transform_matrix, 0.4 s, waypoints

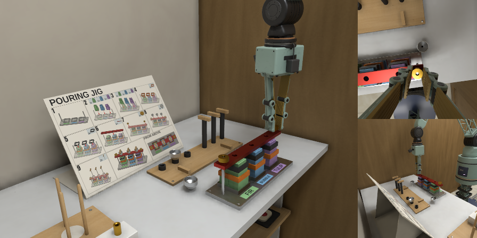R 703 -130 138, 0 0 -100, -28 -96 0, 25. Camera 323 697 456, 66 -68 -32, -72 -69 -3
matrix: 0.960 -0.279 -0.005 0.703 -0.279 -0.960 -0.004 -0.130 -0.003 0.005 -1.000 0.138; gripper: 0.025

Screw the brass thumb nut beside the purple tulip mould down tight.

matrix: 0.589 -0.808 -0.003 0.703 -0.808 -0.589 0.001 -0.130 -0.002 0.002 -1.000 0.138; gripper: 0.015
